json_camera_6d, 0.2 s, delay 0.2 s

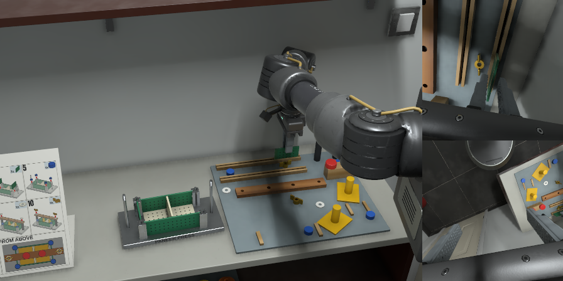R 609 -145 1237, 1 81 59, -100 0 2, 110. L 232 17 1678, 1 81 59, -18 -58 80, 18. Base. Camera 1066, -1 -81 -59
{"right": {"position": [0.609, -0.145, 1.237], "rotation": [-0.014, 0.587, -0.809, -1.000, -0.002, 0.016], "gripper": 0.110}, "left": {"position": [0.232, 0.017, 1.678], "rotation": [-0.983, 0.113, -0.143, -0.182, -0.576, 0.797], "gripper": 0.018}, "base": [0.000, 0.000, 0.000]}

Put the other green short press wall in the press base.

{"right": {"position": [0.609, -0.145, 1.237], "rotation": [-0.014, 0.588, -0.809, -1.000, -0.002, 0.016], "gripper": 0.110}, "left": {"position": [0.232, 0.021, 1.681], "rotation": [-0.983, 0.115, -0.145, -0.185, -0.577, 0.795], "gripper": 0.018}, "base": [0.000, 0.000, 0.000]}
